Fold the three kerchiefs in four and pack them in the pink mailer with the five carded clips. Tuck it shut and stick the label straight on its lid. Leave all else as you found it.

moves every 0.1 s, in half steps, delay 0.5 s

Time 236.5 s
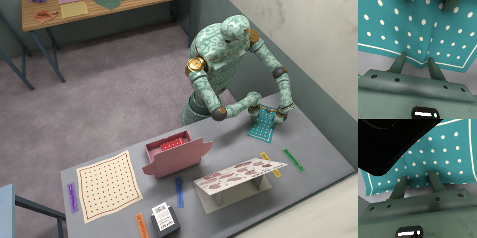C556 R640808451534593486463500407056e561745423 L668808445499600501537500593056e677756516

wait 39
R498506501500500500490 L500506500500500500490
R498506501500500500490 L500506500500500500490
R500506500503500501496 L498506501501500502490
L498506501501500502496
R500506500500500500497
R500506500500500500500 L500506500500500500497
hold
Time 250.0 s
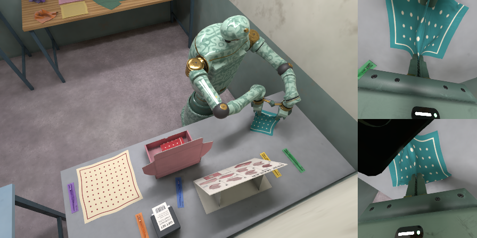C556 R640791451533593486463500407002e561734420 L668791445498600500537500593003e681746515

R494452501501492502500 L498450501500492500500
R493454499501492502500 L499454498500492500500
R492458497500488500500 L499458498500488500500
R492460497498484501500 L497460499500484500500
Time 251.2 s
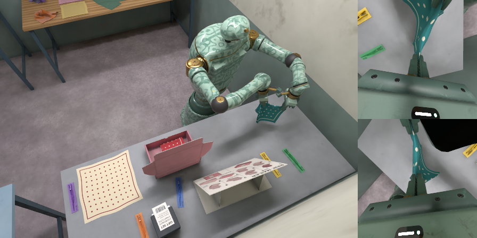C556 R636762450536593493486498401002e556717417 L665762444498600498515502599003e684725513

R476480474496476500500 L479480504496476500500
R478484475496478500500 L482484505495476498500
R481486476495478498500 L482486505495476498500
R482488478493478499500 L483488502494476497500
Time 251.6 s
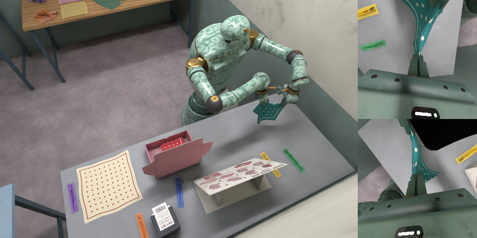C556 R632755445537593497503495400002e548713415 L661755445499600495498505600003e685719513

R480488479493476499500 L481488503494476497500
R480488479493476499500 L481488503494476497500
R481490476494478497500 L481490503494476497500
R481492476493478499500 L479492504495476496500
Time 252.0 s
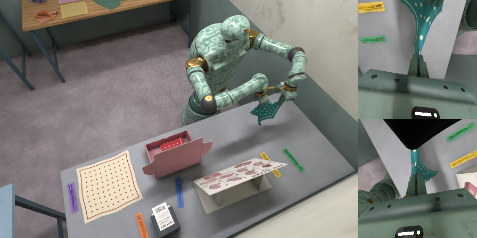C556 R627750440537593500520492402002e541711413 L656751446500600492480508598003e685715514

R482494478493478499500 L479494504495476496500
R484494477493478499500 L479494504495476496500
R484496477492478497500 L478496505494478497500
R484496477493480499500 L479496504494478497500
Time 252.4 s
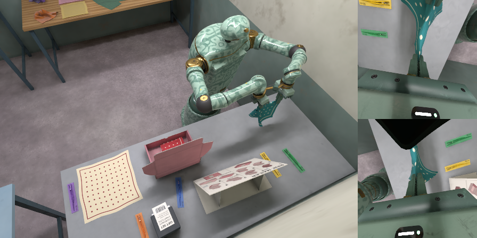C556 R623747435539592503538487408002e534710412 L651748446503599487463514592003e684710514

R487498484496488500500 L488500504496486497500
hold
R495502496498500501500 L504502503501498497500
hold
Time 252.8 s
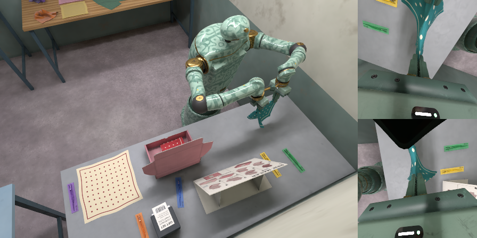C556 R621746431540591505550483415002e531710412 L647747447507598484450517585003e683706513

R495500496
hold
hold
hold
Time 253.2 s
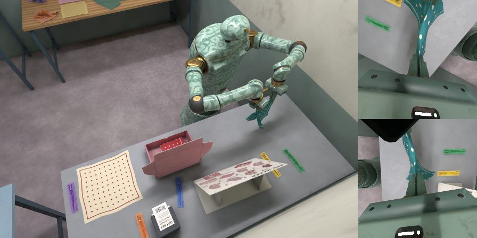C556 R619746429541591507558479421002e528710412 L643746447510598482442521579003e682704513

hold
hold
hold
hold
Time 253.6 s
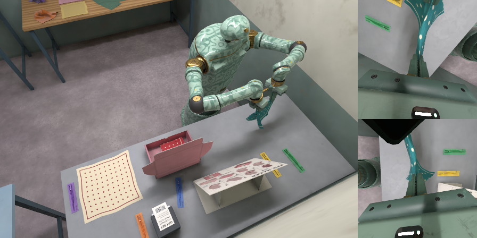C556 R619746429541591507559479422002e528711412 L643746447510598482442521579003e681704513

hold
hold
hold
hold
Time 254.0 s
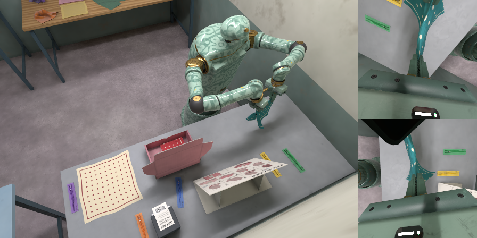C556 R619746429541591507559479422002e528710412 L643746447510598482442521579003e681704513

hold
hold
B499496499
B498491497
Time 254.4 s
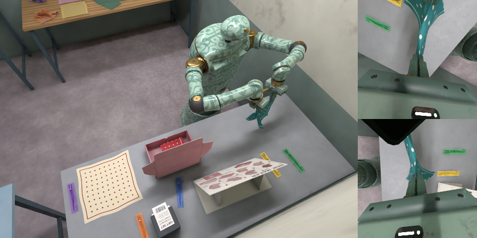C556 R619746429541591507559479422002e528710412 L643746447510598482442521579003e681704513

B496484495
B495478493
B494471491
B492466489
B491461487
B490457485
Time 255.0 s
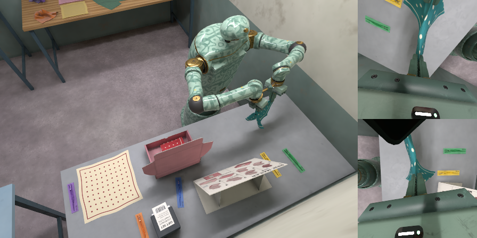C556 R616746428541591506558479421002e523710411 L641746446510598482442521579003e678704510

B489453484
B487449483
B487446483
B487445482
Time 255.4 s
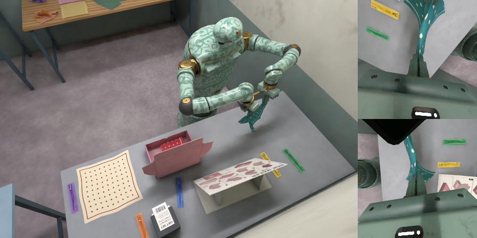C556 R604746422541591505556479420002e512710408 L628746439510598481444521580003e668704504

B487444481
B486444481
B486444482
B487445482
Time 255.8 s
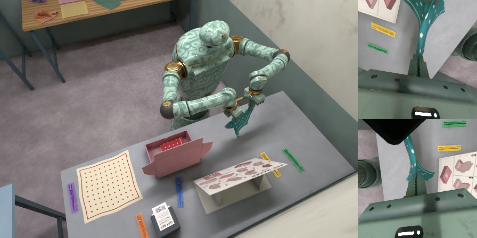C556 R576746411541591503552479417002e480710401 L602746427509598481448521583003e642704488

B488446482
B488449483
B488452484
B490457486
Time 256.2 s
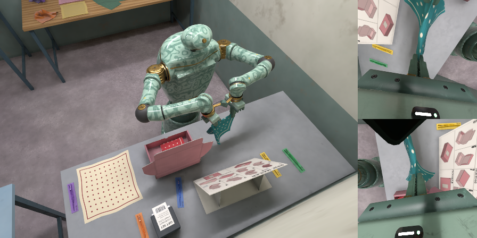C556 R546746401542591501548479414002e450711396 L573746416508598481453521586003e617704474

B491461487
B492466489
B493472491
B495478493
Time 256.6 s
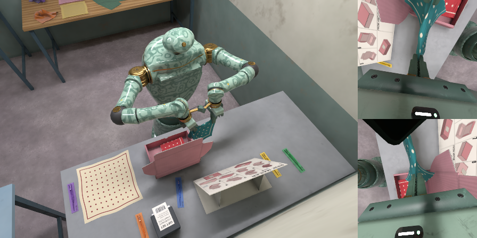C556 R521746394542591499544479412002e429711394 L549746407507598480457521588003e598704465

B496484494
B498490497
hold
hold
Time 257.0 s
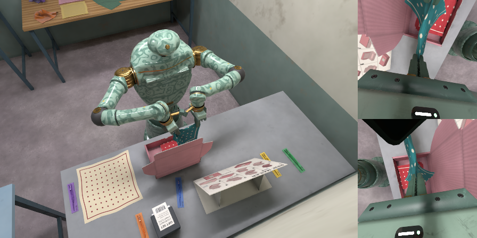C556 R498746389542591498540479411002e404711392 L526746401506598480461521589003e576704456

hold
hold
hold
R500500500500500500500 L500500500500500500500
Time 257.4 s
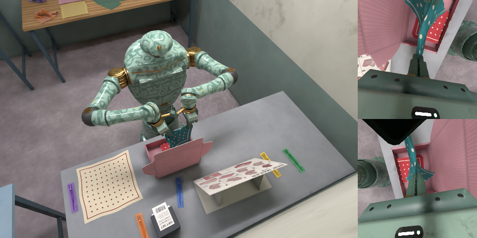C556 R490746387542591497539479410002e398711392 L518746399506598480462521590003e571704454

hold
hold
hold
hold
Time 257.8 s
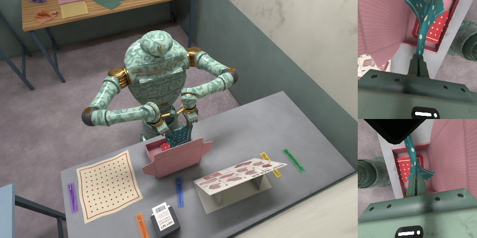C556 R491746387541591497539479410002e398710392 L519746399506598480462521590003e571704454

hold
hold
hold
hold
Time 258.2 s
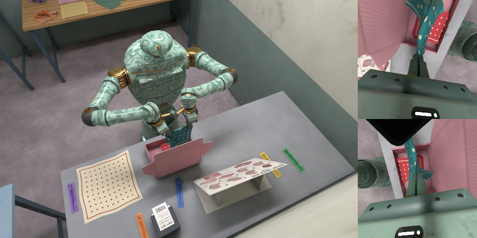C556 R491746387542591497539479410002e398711392 L518746399506598480461521590003e571704454

hold
hold
hold
R495502482493502499500 L498504483494500497500
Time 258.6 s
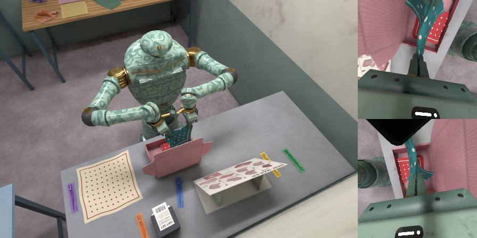C556 R491746387542591497539479410002e398711392 L518746399506598480461521590003e571704454

R493506465487502496500 L496506466487500493500
R493510456483502493500 L496510457485502492500
R496512457483502493500 L499512458483502493500
R498512461483502493500 L499512460483500493500
R499514462481504494500 L500514462483500493500
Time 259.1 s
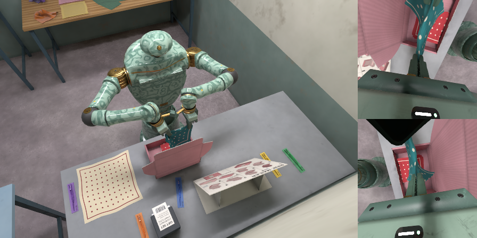C556 R491746387542591497539479410002e398711392 L518746399506598480461521590003e571704454

R500516464481504494500 L502516465482502491500
R503516467483502493500 L504518469482502491500
R505516470486502494500 L507518470483500493500
R508518471486502494500 L508520471486500494500
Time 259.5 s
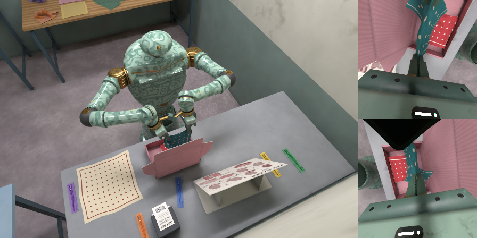C556 R490747379546588487537467413002e395713393 L518748390510595469463533587003e568707451

R509522473486500494500 L510524475486500494500
R510526475486500494500 L511526474486500494500
R509528478486502494500 L510528477486500494500
R510530479486502494500 L510530479486500494500
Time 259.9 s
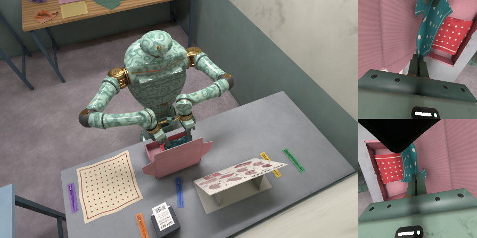C556 R490750373549584477535457417002e393715393 L518751384515590459466543583003e567711450

R507530483488500495500 L508530485487500496500
R507526487488500495500 L507528487489500497500
R504526491 L504528491494500497500
R502526495 L503528494
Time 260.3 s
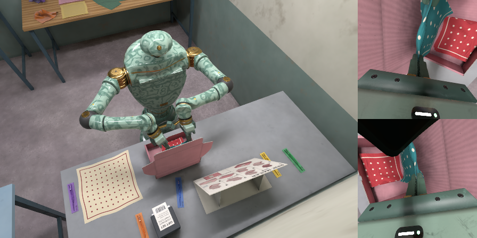C556 R492756366552579468532447422002e393720393 L520756378519584450468554578003e567717449

R501526497 L501526497
R500524500 L502524499
R500514500 L500514500
hold
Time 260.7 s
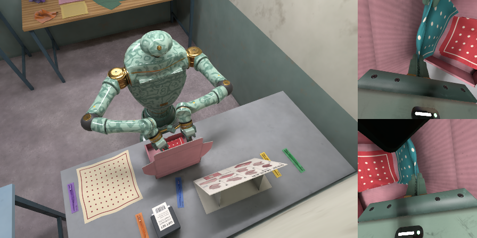C556 R493762363555574461530439427002e393724393 L521762374521579443470561573003e567722449

hold
hold
hold
hold
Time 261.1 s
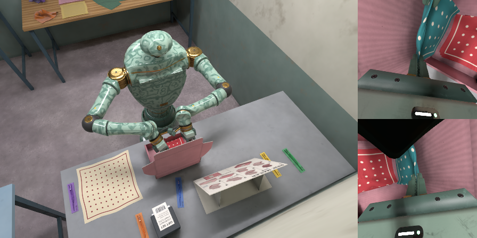C556 R494767362555574461530439427002e393727393 L522767374522579443470561573003e567725449

hold
hold
hold
hold
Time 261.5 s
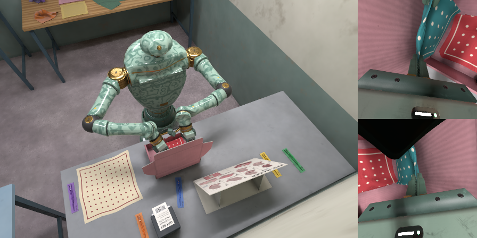C556 R494767362555574461530439427002e393727393 L522768374522579443470561573003e567725449

R498512501 L501512502
R499524503 L501524502501500502500
R499528503504500503500 L499528503504500503500
R497524506506500503500 L497526508506500503500
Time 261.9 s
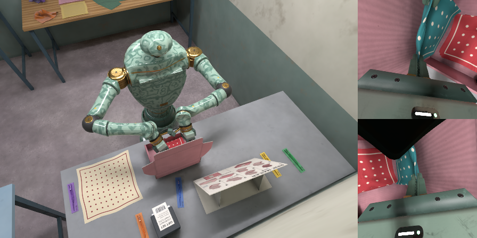C556 R494767362555574461530439427002e393727393 L522768374522579443470561573003e567725449

R492522515511500503500 L493522517511500503500
R490522523513500504500 L490520525513500504500
R489520526514500506500 L489520526513500504500
R488522529514500506500 L490522528514500506500
